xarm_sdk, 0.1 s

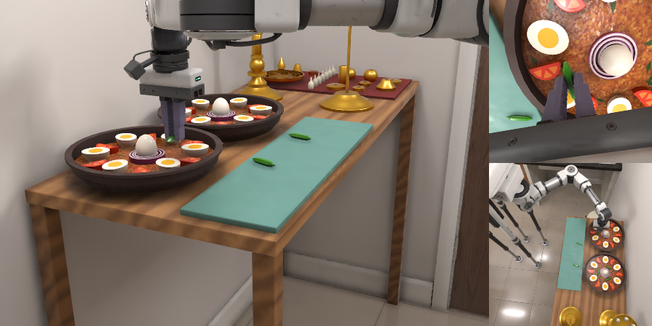R 759 36 88, 0 0 -100, 99 11 0, 11. Base. Camera 75 839 411, 52 -78 -35, -84 -54 -2
arm.set_servo_cartesian([759.1, 36.4, 87.7, -179.8, -0.2, 96.6])
arm.set_gripper_position(85)
base.move(0.0, 0.0, 0.0)

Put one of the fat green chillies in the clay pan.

arm.set_servo_cartesian([768.1, 41.1, 67.2, -180.2, -0.2, 98.0])
arm.set_gripper_position(73)
